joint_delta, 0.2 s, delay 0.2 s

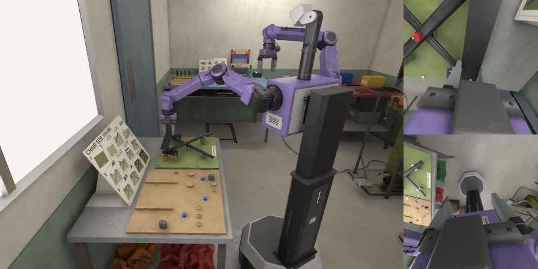R joints 151 24 72 99 2 -114 105, 357 -37 464, 0 0 -100, 0 -100 0, 94. L joints 109 5 -50 73 74 -70 110, 515 539 109, 0 0 -100, 48 88 0, 41. Torso joints 778. Base. Camera -743 992 702, 80 -43 -41, -47 -88 1

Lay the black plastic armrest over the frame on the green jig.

L488504507494501512496460 B500500500
